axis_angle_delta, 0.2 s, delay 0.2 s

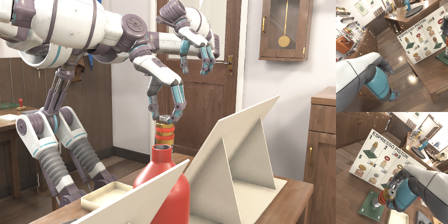R 677 -249 210, -1 -2 -100, 100 -5 -1, 36, tips 21 30 153, 34 86 155, 9 86 154. L 566 127 308, 0 0 -100, -100 -1 0, 57, tips 21 -20 153, 30 -96 155, 6 -97 155. Base. Camera 1177 -997 408, -53 82 -20, 84 55 1

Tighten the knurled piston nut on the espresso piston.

right position: 0.1 0.0 0.1; rotation: 0.05 -0.02 1.00 25.1; gripper: 3.6; thumb: 0.0 0.0 0.0; index: 0.0 -0.1 0.0; middle: 0.0 0.1 0.0
left position: 0.0 0.0 0.0; rotation: 0.90 0.37 0.24 0.1; gripper: 5.7; thumb: 0.0 0.1 0.0; index: 0.0 0.0 0.0; middle: 0.0 0.0 0.0
base: 0.0 0.0 0.0
